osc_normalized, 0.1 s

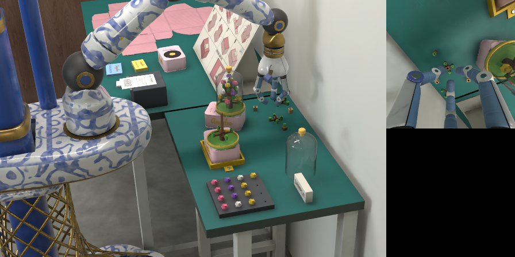R 605 39 89, -2 0 -100, -55 83 1, 25, tips 0 -20 147, 17 10 146, -18 10 147. Base. Camera 89 -1597 1053, 14 84 -53, 98 -19 -5

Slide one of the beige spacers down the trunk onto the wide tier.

[0.103, 0.075, -0.052, -0.001, 0.001, 0.012, 0.64, 0.000, 0.000, 0.000, 0.000, 0.000, 0.000, 0.000, 0.000, 0.000, 0.000, 0.000, 0.000]
